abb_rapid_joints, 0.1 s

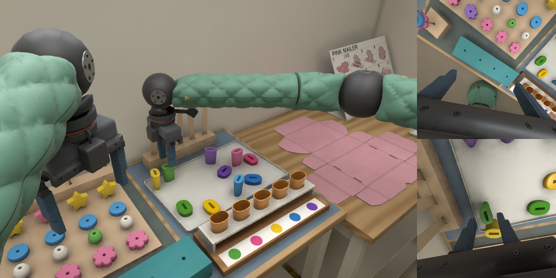R joints 79 28 -78 64 -102 92 -34, 1002 -214 85, 0 0 -100, -93 37 1, 40. L joints 93 34 -83 90 92 -99 56, 858 125 274, 0 0 -100, 0 -100 0, 110. Torso joints 691. Camera 519 323 601, 45 -71 -54, -85 -53 -1
T_ROB_R: MoveAbsJ [79.0,28.1,-77.5,63.7,-102.0,91.6,-34.3], vmax, fine, tool0;
T_ROB_R: g_MoveTo 40.0;
T_ROB_L: MoveAbsJ [93.2,34.0,-82.7,90.0,92.1,-98.8,56.3], vmax, fine, tool0;
T_ROB_L: g_MoveTo 110.0;
Set_torso [691.2];

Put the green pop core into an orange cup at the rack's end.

T_ROB_R: MoveAbsJ [78.9,27.9,-77.8,63.4,-102.3,91.5,-34.8], vmax, fine, tool0;
T_ROB_L: MoveAbsJ [93.2,34.0,-82.7,89.8,92.1,-98.8,56.2], vmax, fine, tool0;
